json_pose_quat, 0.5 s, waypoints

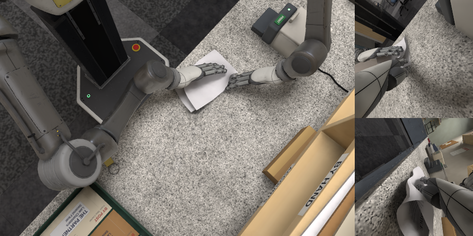R 462 51 -7, 49 -2 -87, 10 99 3, 39, tips 31 105 100, 29 155 104, 5 166 110, -19 156 105. L 637 168 24, 38 -25 -89, 92 25 31, 39, tips 30 -105 101, 29 -155 105, 5 -166 110, -19 -156 106. Camera 623 -233 953, -15 17 -97, 75 66 -1
{"right": {"position": [0.462, 0.051, -0.007], "rotation": [0.253, 0.051, 0.966, 0.002], "gripper": 0.039, "thumb": [0.031, 0.105, 0.100], "index": [0.029, 0.155, 0.104], "middle": [0.005, 0.166, 0.110], "ring": [-0.019, 0.156, 0.105]}, "left": {"position": [0.637, 0.168, 0.024], "rotation": [0.229, 0.611, 0.757, 0.023], "gripper": 0.039, "thumb": [0.030, -0.105, 0.101], "index": [0.029, -0.155, 0.105], "middle": [0.005, -0.166, 0.110], "ring": [-0.019, -0.156, 0.106]}}

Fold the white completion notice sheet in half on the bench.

{"right": {"position": [0.458, 0.052, -0.008], "rotation": [0.253, 0.051, 0.966, 0.000], "gripper": 0.040, "thumb": [0.031, 0.103, 0.102], "index": [0.029, 0.154, 0.104], "ring": [-0.019, 0.157, 0.105]}, "left": {"position": [0.638, 0.169, 0.023], "rotation": [0.237, 0.608, 0.757, 0.030], "gripper": 0.038, "thumb": [0.030, -0.104, 0.101], "index": [0.029, -0.155, 0.104], "middle": [0.007, -0.164, 0.112], "ring": [-0.019, -0.156, 0.105]}}
